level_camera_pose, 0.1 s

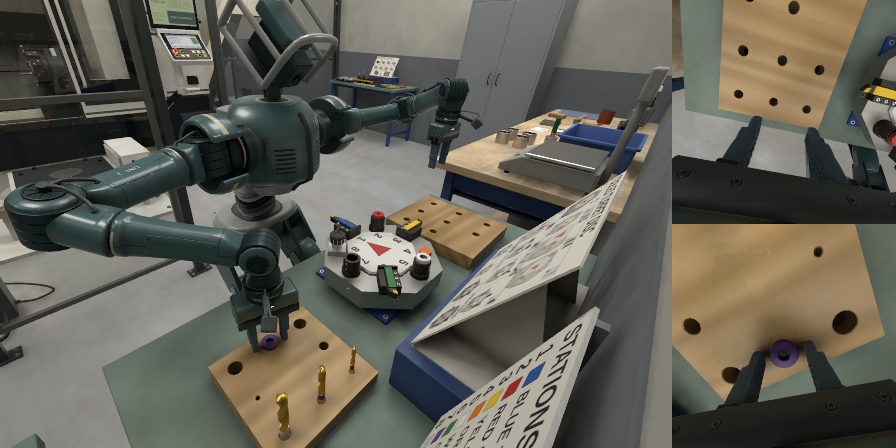R -109 504 397, 0 100 0, -87 0 -50, 47. L 330 312 920, -1 100 0, -71 0 -70, 53. Base. Camera 1350, 2 51 86, 100 -4 0
R473626349500600500413500450047 L582578480499600500429500430053 B500500500

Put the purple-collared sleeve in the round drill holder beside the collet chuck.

R473626349500600500413500450007
